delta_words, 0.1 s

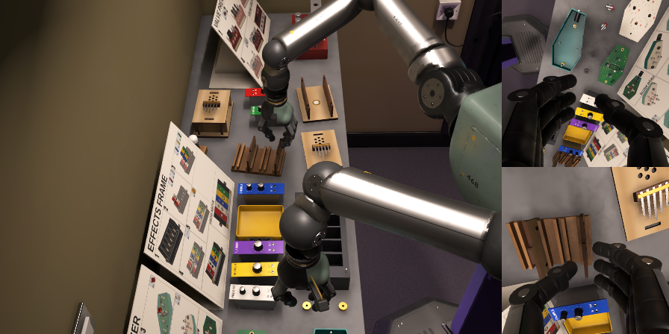R 8 1185 1176, 1 100 1, 98 -1 -20, 19, tips 0 -19 145, 23 17 147, 0 18 147, -23 17 147. L 39 976 535, 0 100 0, -97 0 -25, 22, tips 0 21 145, 23 -19 147, 0 -19 147, -23 -19 147. Base. Camera 1304, -5 74 67, 100 6 0

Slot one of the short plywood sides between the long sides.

R down 5 away 1 tipaway 0 open 1t500499500i500500500m500500500r500500500 L right 0 close 1t500500499i500500500m500500500r500500500 B500500500
